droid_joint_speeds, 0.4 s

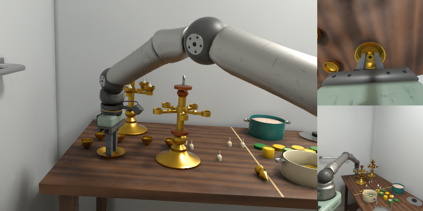R joints -9 66 -10 52 10 63 -33, 735 57 17, 0 0 -100, -55 84 0, 24. Torso joints 480. Base. Camera -4 566 376, 70 -67 -23, -68 -73 5

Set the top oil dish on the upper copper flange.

[0.01, -0.20, 0.00, 0.07, -0.03, 0.13, -0.01, 1.00, 0.000, 0.000, 0.000, 0.000]
